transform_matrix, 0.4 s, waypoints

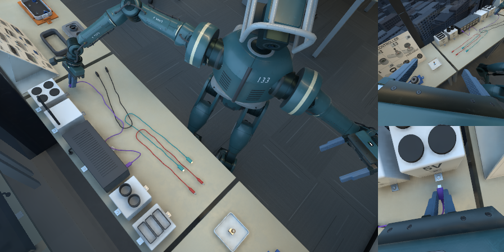R 324 -735 50, 35 -12 -93, -34 -94 0, 14. L 306 359 403, 57 -60 -56, -82 -45 -35, 110. Base. Camera 760 -4 1038, -46 -11 -88, -45 88 12
right matrix: 0.872 -0.340 0.351 0.324 -0.318 -0.940 -0.123 -0.735 0.372 -0.005 -0.928 0.050; gripper: 0.014
left matrix: 0.042 -0.818 0.574 0.306 -0.661 -0.454 -0.598 0.359 0.749 -0.355 -0.559 0.403; gripper: 0.110
base: 0.000 0.000 0.000

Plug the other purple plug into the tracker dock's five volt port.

right matrix: 0.872 -0.341 0.351 0.327 -0.318 -0.940 -0.125 -0.735 0.372 -0.003 -0.928 0.050; gripper: 0.000
